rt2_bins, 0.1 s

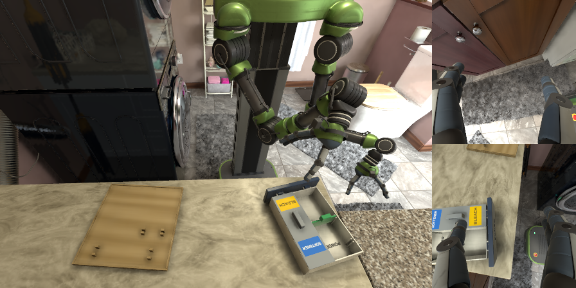R 550 -74 1151, 7 -67 -74, -99 -15 4, 126, tips 0 -75 146, 12 74 147, -12 74 147. L 489 396 781, 61 2 -79, -37 -87 -32, 126, tips 0 75 145, 12 -74 147, -12 -74 147. Camera 961 -366 1643, -71 7 -70, 10 100 0

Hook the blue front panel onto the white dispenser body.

1 128 128 128 128 128 128 0 128 128 128 128 128 128 128 128 128 128 128 128 128 128 128 0 128 128 128 128 128 128 128 128 128
